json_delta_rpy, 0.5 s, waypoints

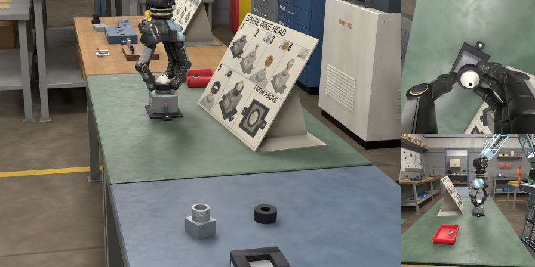R 712 78 972, 0 0 -100, 100 9 0, 49, tips 0 -33 175, 30 26 176, 0 39 179, -30 23 176. Camera -142 -1503 1436, 50 80 -32, 85 -52 1

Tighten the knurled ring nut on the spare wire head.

{"arm": {"position": {"x": 0.4, "y": 4.4, "z": 0.0}, "rotation": {"roll": 0.5, "pitch": -0.1, "yaw": -54.6}, "grip": 0.22, "thumb": {"thumb_x": 0.0, "thumb_y": 15.1, "thumb_z": -4.2}, "index": {"index_x": 0.0, "index_y": -2.6, "index_z": -0.8}, "middle": {"middle_x": 0.0, "middle_y": -19.2, "middle_z": -4.2}, "ring": {"ring_x": 0.0, "ring_y": -0.3, "ring_z": -0.2}}}
